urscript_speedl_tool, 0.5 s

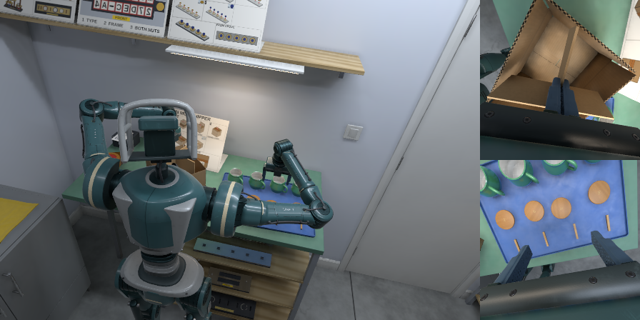R 248 871 1059, 4 98 20, 98 0 -19, 98. L -251 856 1192, 0 100 0, 54 0 84, 2. Base. Camera 1104, 6 59 81, 100 -10 0

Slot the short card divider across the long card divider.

speedl(in_tool([0.000, 0.000, 0.000, 0.00, 0.00, 0.00]), a=5) # right
rq_move(28) # right
speedl(in_tool([-0.002, -0.001, 0.211, 0.00, 0.00, 0.02]), a=5) # left
rq_move(255) # left
set_base([0.000, 0.000, 0.000])
